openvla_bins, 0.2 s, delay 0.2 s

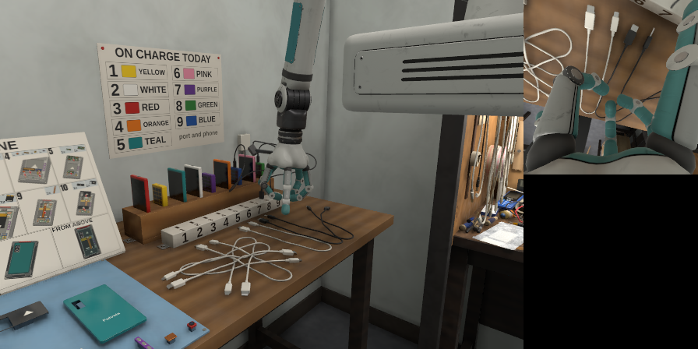R 61 65 896, -5 97 25, 97 -1 25, 19, tips 0 -17 132, 113 -37 129, 10 14 132, -10 14 132, -113 -37 129. Base. Camera 354, -1 -97 -23

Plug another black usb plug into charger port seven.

129 145 134 128 128 128 32 128 128 128 128 128 128 128 128 128 128 128 128 128 128 128 128 128 128
